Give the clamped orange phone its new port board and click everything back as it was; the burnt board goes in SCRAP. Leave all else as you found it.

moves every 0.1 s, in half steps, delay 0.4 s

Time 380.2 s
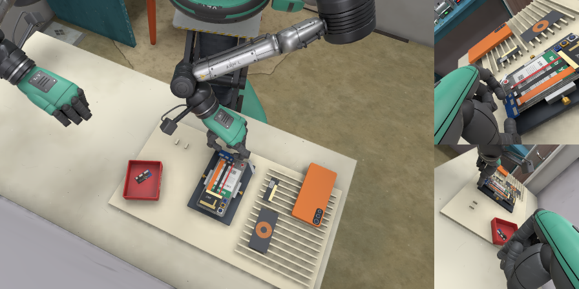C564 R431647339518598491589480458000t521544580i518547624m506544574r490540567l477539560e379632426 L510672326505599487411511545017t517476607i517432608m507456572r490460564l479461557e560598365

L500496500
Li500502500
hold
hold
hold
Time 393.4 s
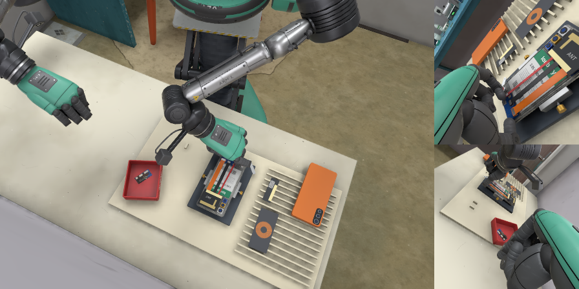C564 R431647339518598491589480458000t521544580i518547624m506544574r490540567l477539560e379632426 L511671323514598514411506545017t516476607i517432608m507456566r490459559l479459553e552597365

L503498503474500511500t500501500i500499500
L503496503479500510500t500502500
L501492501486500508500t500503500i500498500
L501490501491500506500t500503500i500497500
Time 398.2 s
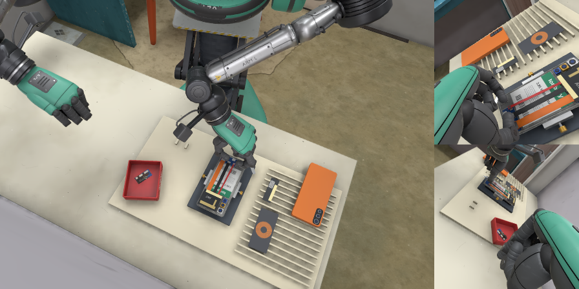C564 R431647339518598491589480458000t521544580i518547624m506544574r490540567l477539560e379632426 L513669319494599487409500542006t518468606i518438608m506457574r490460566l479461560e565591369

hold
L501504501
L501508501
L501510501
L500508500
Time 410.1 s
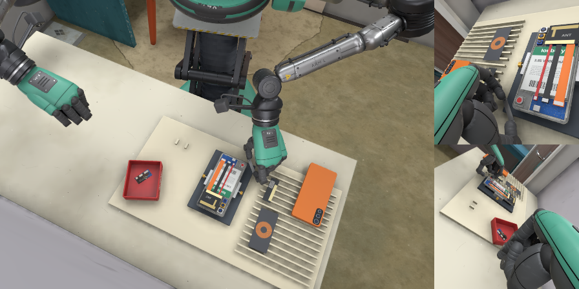C564 R431647339518598491589480458000t521544580i518547624m506544574r490540567l477539560e379632426 L525676319485599495470500595021t516479607i517431608m506456572r490460564l479461557e601605378

L500496500
L500494500
L500490500
L500486500
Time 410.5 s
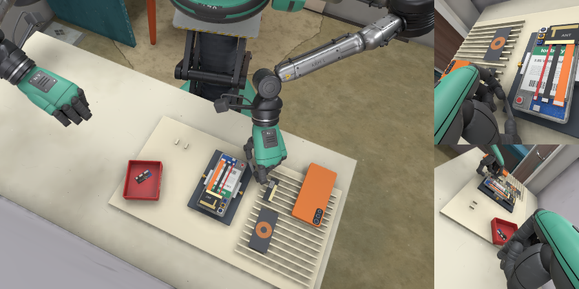C564 R431647339518598491589480458000t521544580i518547624m506544574r490540567l477539560e379632426 L525676319485599495470500596020t517478607i517431608m506456569r490459561l478460555e601605378

L500482500
L500478500
L500476500
L500478500
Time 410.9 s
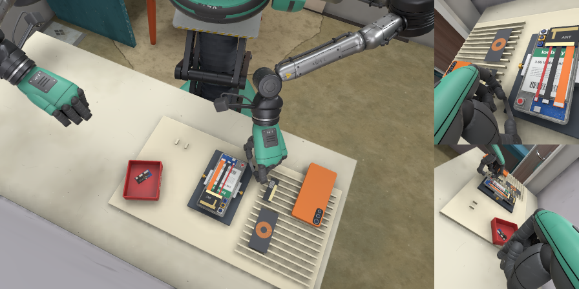C564 R431647339518598491589480458000t521544580i518547624m506544574r490540567l477539560e379632426 L525674319485599495470500596020t517478607i517431608m506456569r490459561l478460555e601605379

L501486501
hold
L500498500
hold
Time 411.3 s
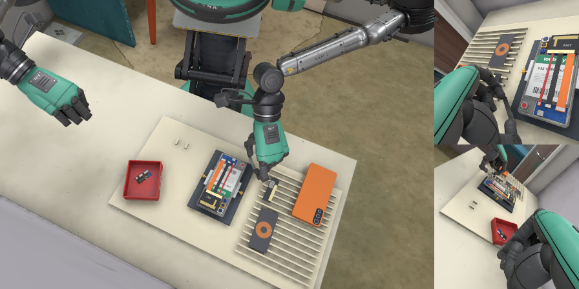C564 R431647339518598491589480458000t521544580i518547624m506544574r490540567l477539560e379632426 L525670319485599495470500596020t517478607i517431608m506456569r490459561l478460555e601604379

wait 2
L493488501
L486480503500498500500
L482482504500482500500e470476487
L482492504500462500500
L473496504499446499500
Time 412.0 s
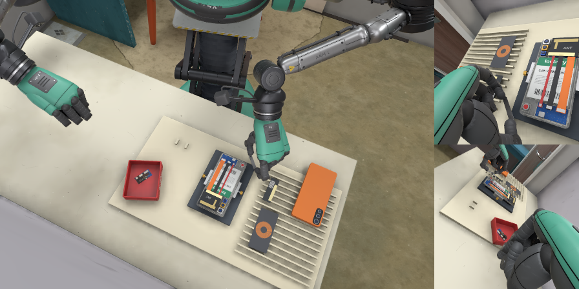C564 R431647339518598491589480458000t521544580i518547624m506544574r490540567l477539560e379632426 L525669319485599495470500595020t517478607i517431608m506456569r490459561l478460555e601604379

L466498505500436497500
L462498507500432497500e397486458
L463500505500432497500e399492465
L469500505499440499500e410498473
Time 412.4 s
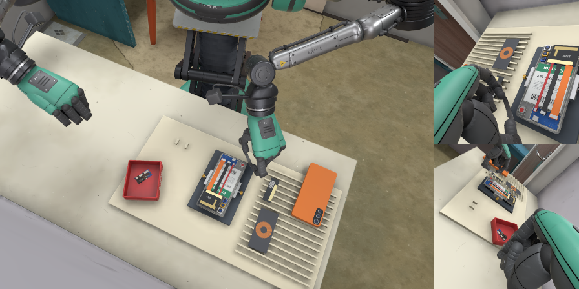C564 R431647339518598491589480458000t521544580i518547624m506544574r490540567l477539560e379632426 L521666319486599492454500589020t517478607i517431608m506456569r490459561l478460555e592599375

L476504504499450499500e435504482
L482510504500470500500e458508488
L484516501e472510491
L490512501
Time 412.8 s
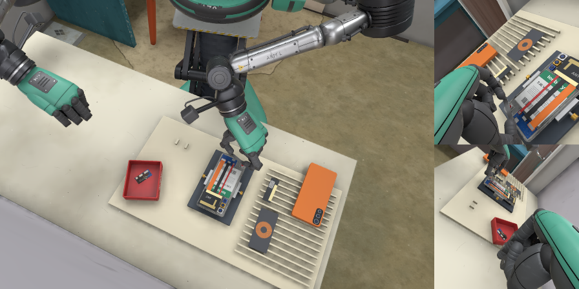C564 R431647339518598491589480458000t521544580i518547624m506544574r490540567l477539560e379632426 L514666320493599487418502558020t517478607i517431608m506456569r490459561l478460555e572597367

hold
hold
hold
L501502499501500499500
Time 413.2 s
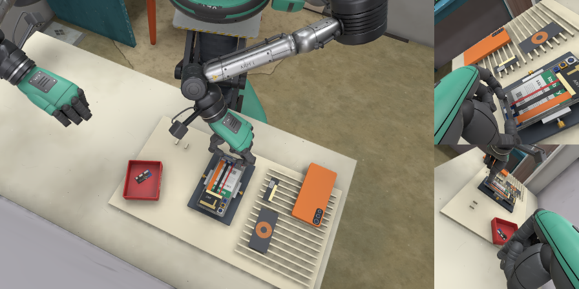C564 R431647339518598491589480458000t521544580i518547624m506544574r490540567l477539560e379632426 L510668320495599486409502542020t517478607i517431608m506456569r490459561l478460555e566599365

L501504499503498497500
L500508500
L500508500
L500508500
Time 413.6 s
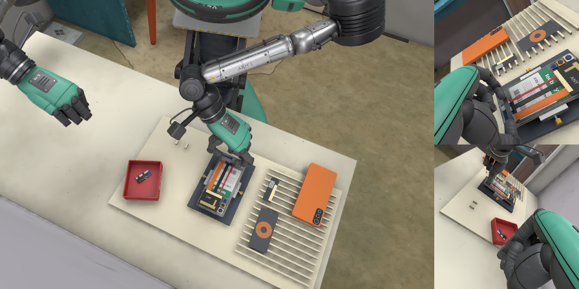C564 R431647339518598491589480458000t521544580i518547624m506544574r490540567l477539560e379632426 L510669320495599486409502542020t517478607i517431608m506456569r490459561l478460555e566599365

L500506500
L500508500
L500510500
L500512500
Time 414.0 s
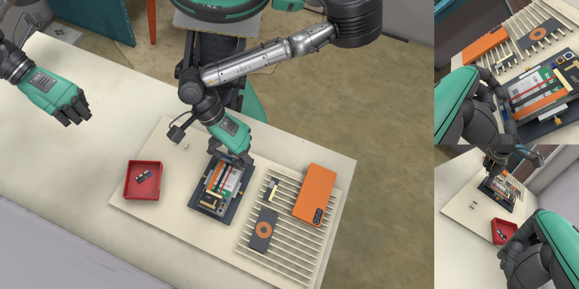C564 R431647339518598491589480458000t521544580i518547624m506544574r490540567l477539560e379632426 L510670320497599487409502541020t517478607i517431608m506456569r490459561l478460555e565600365

L500518500
L501520499
L501524499
hold
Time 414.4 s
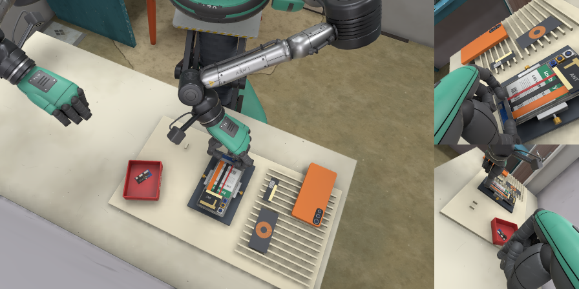C564 R431647339518598491589480458000t521544580i518547624m506544574r490540567l477539560e379632426 L510671320497599487409502541020t517478606i517430608m506456569r490459561l478460555e565601364

hold
L501516499
L501510499
L501504499
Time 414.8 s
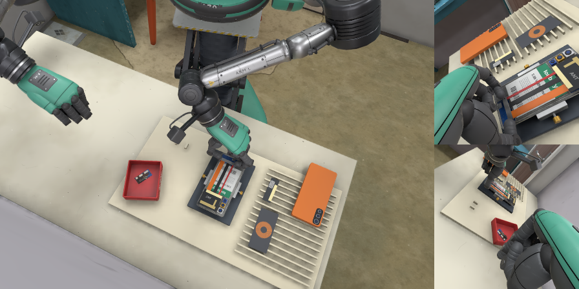C564 R431647339518598491589480458000t521544580i518547624m506544574r490540567l477539560e379632426 L510672321497599486409503541020t517478605i517430606m506456569r490459561l478460555e564601364

L501500499
L501498499
L501498499
hold
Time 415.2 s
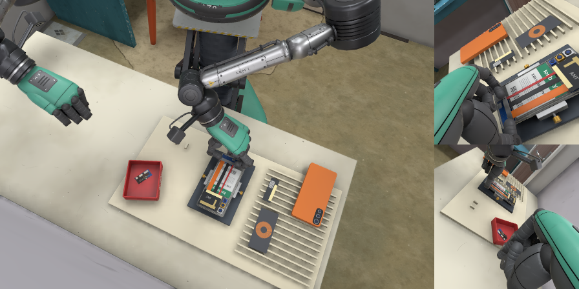C564 R431647339518598491589480458000t521544580i518547624m506544574r490540567l477539560e379632426 L510672321497599486409503541020t517478606i517430607m506456569r490459561l478460555e565601364

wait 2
Lt500500499i500502499m500500501l501500501
Lt500502500i500498500m500500503r500500502l500500502
Lt499503500i499494500m500500505l500500503
L500498500t499503500i499493500r500500502l500500502
Lt500502500i499494500m500500503r500500502
Li500498500r500500502l500501501
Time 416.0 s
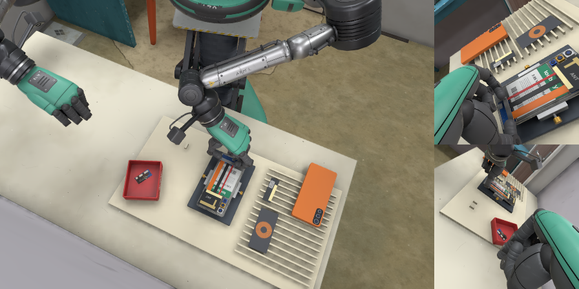C564 R431647339518598491589480458000t521544580i518547624m506544574r490540567l477539560e379632426 L510671320497599487409502541020t516478606i517431608m506456569r490459561l479460556e565601364

L500498500
L500494500r500501502
L500490500l501500501
L500488500
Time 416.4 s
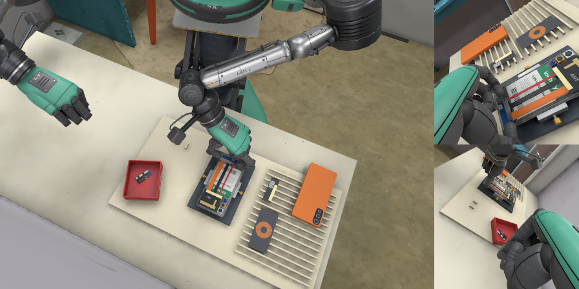C564 R431647339518598491589480458000t521544580i518547624m506544574r490540567l477539560e379632426 L510671320497599487409502541027t516482606i516424608m506456574r490459564l478460558e565601364

L500486500
L501486501
L501490501
hold
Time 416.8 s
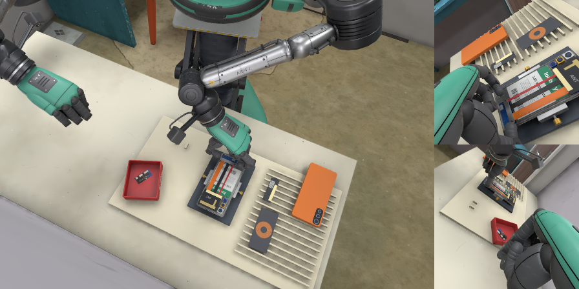C564 R431647339518598491589480458000t521544580i518547624m506544574r490540567l477539560e379632426 L510670320497599487409502541027t516482606i516424608m506456575r490460566l479461559e565600365

hold
L509492494t500498500i500502500
L521486485t501495500i501505500e515488507
L546486469
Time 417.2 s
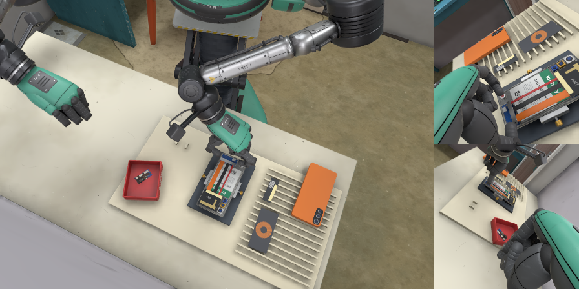C564 R431647339518598491589480458000t521544580i518547624m506544574r490540567l477539560e379632426 L510668320497599487409502541027t516482606i516424608m506456575r490460566l479461559e565599365

L567494457499502501500i500505500
L583498447497502503500
L587504443i500502500e558508513
L574514450497500500500t500499500e544510510
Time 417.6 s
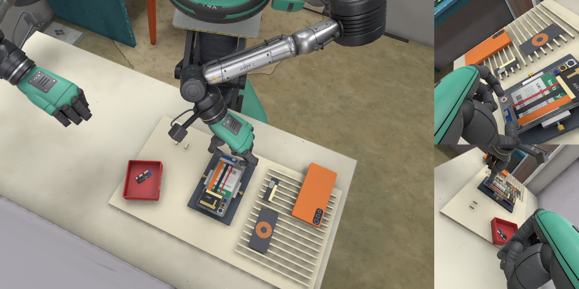C564 R431647339518598491589480458000t521544580i518547624m506544574r490540567l477539560e379632426 L513666318497599487409502541022t517479606i517427608m506456575r490460566l479461559e569598366

L554526464497500500500t500498499i501504499m500500499r500500499l500500499e531514506
L530536482t500499500i500501500m500500499r499500500l500501500e516518499
L511538494t500498499i500502499e504516496
L500522500t500500501i500498500m500500501l500500501e496506496
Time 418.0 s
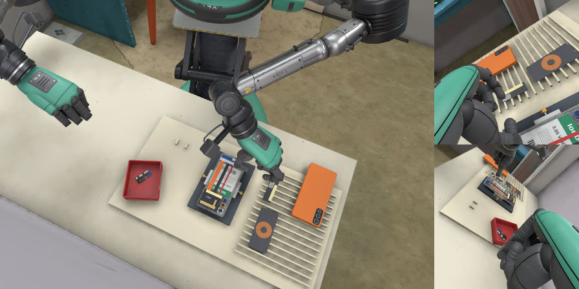C564 R431647339518598491589480458000t521544580i518547624m506544574r490540567l477539560e379632426 L530666307495599486409501542018t517476606i517431608m506456575r490460566l479461559e580600368

L499510501
hold
hold
L501506501500502500500r501500500
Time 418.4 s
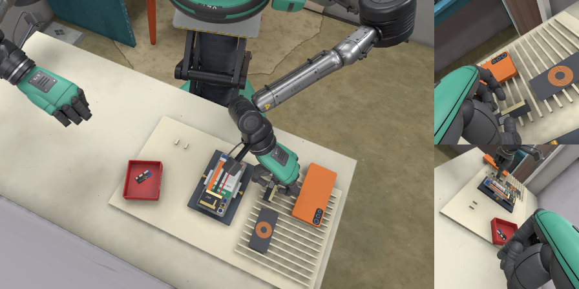C564 R431647339518598491589480458000t521544580i518547624m506544574r490540567l477539560e379632426 L535673304495599485409502542015t517474606i517433607m506456574r490460566l479461559e582603368

L503514500500504500500
L504518501
L501514501499502501500
hold
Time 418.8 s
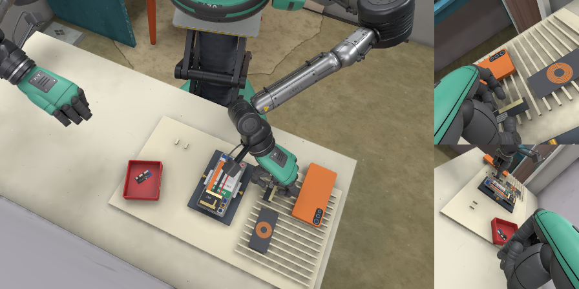C564 R431647339518598491589480458000t521544580i518547624m506544574r490540567l477539560e379632426 L535674304495599485410502543016t517475607i518431607m506456575r490460566l479461560e582603368

hold
hold
L500502500
Lt499500500
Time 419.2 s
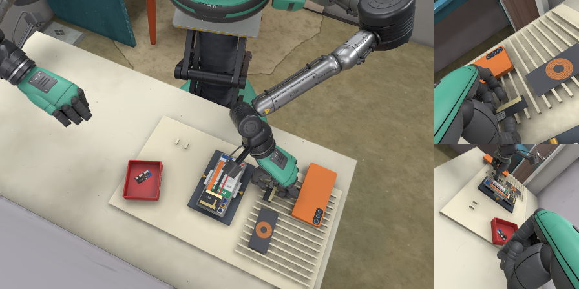C564 R431647339518598491589480458000t521544580i518547624m506544574r490540567l477539560e379632426 L536677304494599484410502544016t517475607i518431607m506456575r491460566l479461560e583604368

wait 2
L500502500t500495500i500504501
hold
Lt500496500i500505500
L501502501i501505500
Li501505500
Lt500498501i501505500
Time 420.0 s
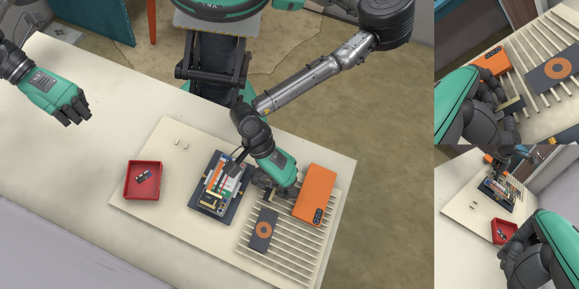C564 R431647339518598491589480458000t521544580i518547624m506544574r490540567l477539560e379632426 L535677304494599485410502544011t518471606i518434608m506456575r491460566l479461560e582604368

Lt499501500i500501499
Lt499499499i500503498m500500498r500500498l500500499
Lt499498499m500500497r500500497l500500497
Lt500496499i500504499m500500497
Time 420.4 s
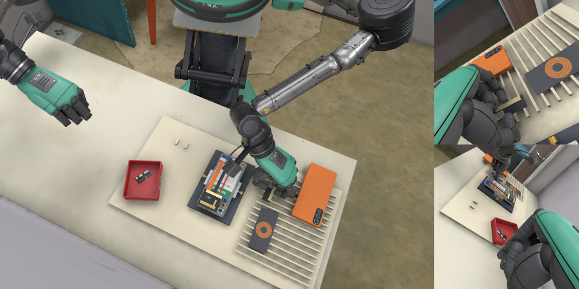C564 R431647339518598491589480458000t521544580i518547624m506544574r490540567l477539560e379632426 L535677304494599484410502544007t518470606i518439608m506456575r491460566l479461560e583604368

Lt500497499m500500497r500500497l501500497
Lm500500497r500500497
Lm500500497l500499498
L500500500m500500497r499499498l500499498
L501496499
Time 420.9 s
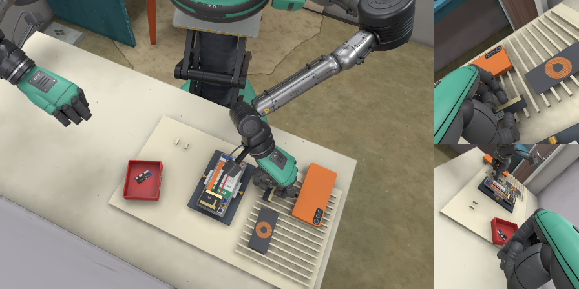C564 R431647339518598491589480458000t521544580i518547624m506544574r490540567l477539560e379632426 L535677304494599484410502544006t518469606i518439608m506456571r491460563l479461557e583604368

L501490499
L500484500
L499478501m500500499r500499499l500500499
L500482500t500499499i501503499
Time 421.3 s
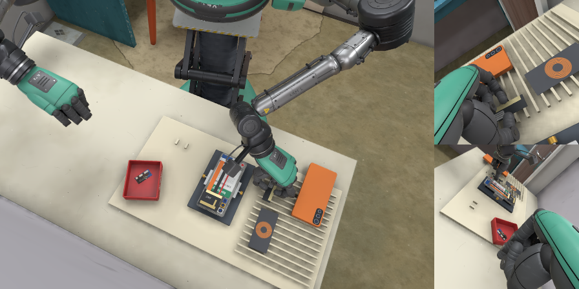C564 R431647339518598491589480458000t521544580i518547624m506544574r490540567l477539560e379632426 L535677304494599485410502544006t518469606i518439608m506456567r490459560l479460554e583604368

L500490500t500500499
Lm500500501l501500501
Lr500500501
hold
